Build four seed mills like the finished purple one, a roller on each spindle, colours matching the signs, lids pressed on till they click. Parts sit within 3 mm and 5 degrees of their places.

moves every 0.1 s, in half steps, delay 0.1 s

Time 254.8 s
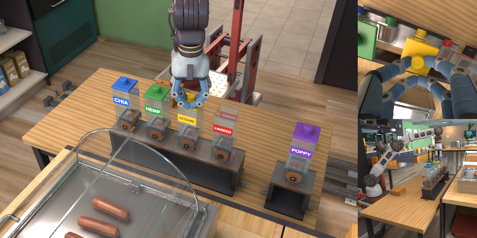C541 R505648436501600501600499495015t518486645i518517645m482505642r482495642e505609527

Ri500500499m500501500r500499500
R500498500t500500499i500500499
Ri500500499m500500499r500500499
Rt500498500i500502500m500502500r500498500
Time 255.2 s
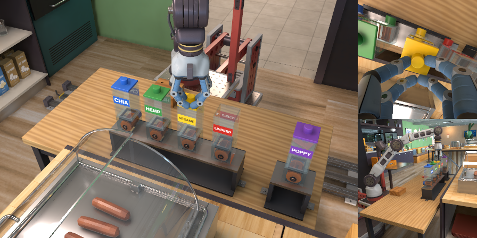C541 R505648436501600500600499495020t518483645i518519645m482507643r482493643e505609528

Rt500494500i500505500m500508501r500492501
Rt500492502i500506501m500513503r500488503
Rt500495502i500504501m500512503r500488503
Ri500501501m500509502r500491502
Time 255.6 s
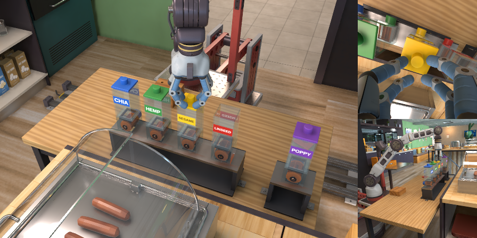C541 R505648436501600500600499495031t518477646i518523646m482516645r482484645e505609528

Rt500501500m500505501r500495501
Rm500503501r500497501
hold
hold
R500474500m500501500
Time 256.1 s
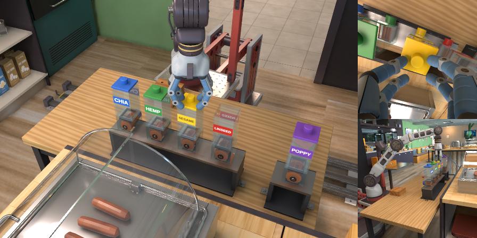C541 R505648436501600500600499495031t518477646i518524646m482523647r482477646e505609528

R500448500
R506438503
R515452507t501499500m500501500r500499500
R537482517501504501500
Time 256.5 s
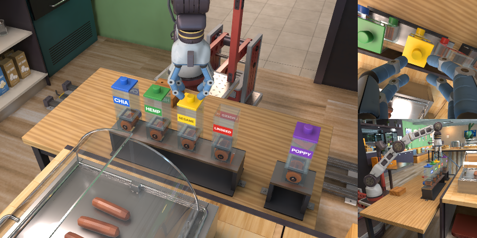C541 R506638437501600500600499495031t518477646i518524646m482524647r482477647e506612525

R555512528501506501500i500501500m500501500r500498500
R573534541500512500500t500499500r500499500
R584544546500516500500t500499500i500502500m500501500r500499500
R591546551500520500500i500501500r500499500
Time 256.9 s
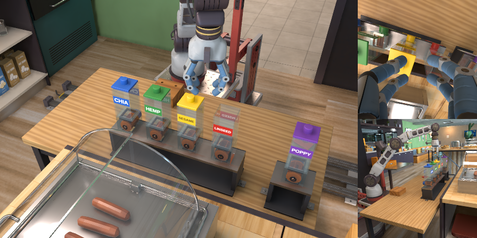C541 R518641443500600500599500489033t519476646i518524647m482524647r482475647e510606532

R593548549500522500500t500499500i500501500m500501500
R591546548499524499500i500501500m500501500r500499500
R593550547500524497500
R593550544501524499500
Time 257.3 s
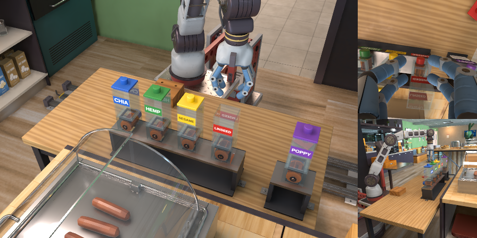C541 R536651453500600500596500473036t519475646i518526647m482525647r482474647e517597544

R593552541501524499500
R593552535500524500500
R593556530500526500500
R594560523500524500500
